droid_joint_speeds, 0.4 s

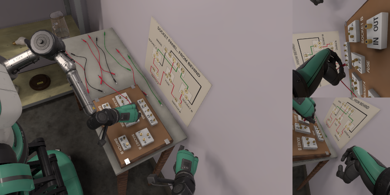R joints 80 67 -52 80 112 -58 -42, 639 -336 115, 23 22 -95, 67 67 32, 5, tips 18 32 106, 18 62 108, 6 43 74, -10 40 66, -22 40 59. L joints 129 1 -113 95 54 -83 49, 577 -49 103, 45 63 -63, -82 57 -1, 0, tips 18 -37 106, 19 -54 108, 6 -45 63, -10 -42 56, -22 -42 51. Torso joints 152. Base. Camera 332 -466 900, 35 46 -82, 87 -48 10

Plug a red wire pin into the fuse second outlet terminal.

[0.00, 0.00, 0.00, 0.00, 0.00, 0.00, 0.00, 0.95, 0.000, 0.000, 0.000, 0.000, 0.000, 0.000, 0.000, 0.000, 0.000, 0.000, 0.000, 0.000, 0.000, 0.000, 0.000, -0.04, -0.03, -0.02, -0.02, -0.03, 0.00, 0.01, 1.00, 0.000, 0.000, 0.000, 0.000, 0.000, 0.000, 0.000, 0.000, 0.000, 0.000, 0.000, 0.000, 0.000, 0.000, 0.000, 0.000, 0.000, 0.000, 0.000]
